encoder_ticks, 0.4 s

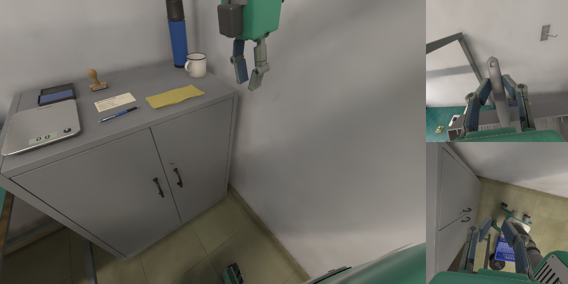R joints 167 12 32 111 -29 -69 -63, 400 -196 1084, 4 -17 -98, -97 -26 0, 22. L joints 129 21 117 66 37 98 43, 597 285 1510, 91 36 -22, 37 -93 0, 23. Torso joints 219. Base. Camera 121 -25 1226, 68 -24 -70, -33 -94 0
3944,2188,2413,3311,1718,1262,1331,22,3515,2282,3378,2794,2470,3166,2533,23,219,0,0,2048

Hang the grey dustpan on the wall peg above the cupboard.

3947,2189,2413,3314,1718,1262,1331,22,3518,2281,3379,2794,2471,3169,2533,0,219,105,3,2006
